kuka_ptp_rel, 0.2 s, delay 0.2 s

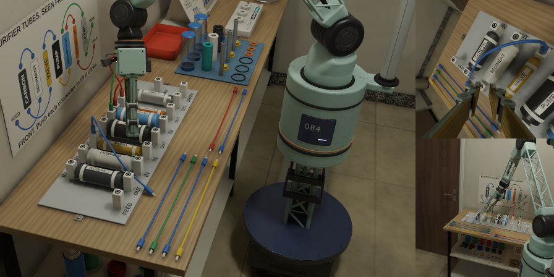R joints 58 37 111 49 37 -38, 551 -548 144, 43 17 -89, -78 -43 -45, 24. Torso joints 155. Base. Camera 1765 -29 1075, -79 -18 -59, -26 96 5

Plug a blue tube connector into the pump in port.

PTP_REL {A1 -2.77, A2 1.35, A3 -3.28, A4 -5.58, A5 2.99, A6 16.36}
